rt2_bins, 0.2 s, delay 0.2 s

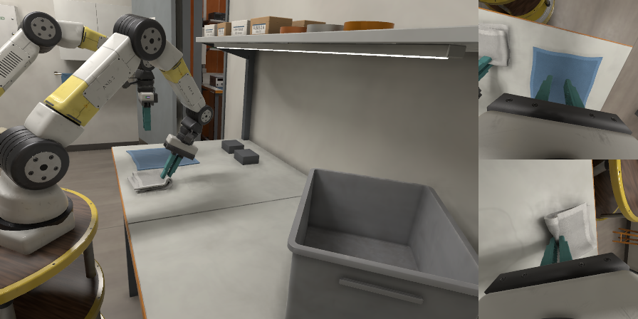R 510 -230 28, -33 34 -88, -62 63 47, 8. L 669 -37 154, 0 0 -100, 72 70 0, 30. Camera -386 -834 473, 89 32 -33, 36 -93 6

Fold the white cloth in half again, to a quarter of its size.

0 129 127 130 128 128 128 186 128 128 128 128 128 128 186
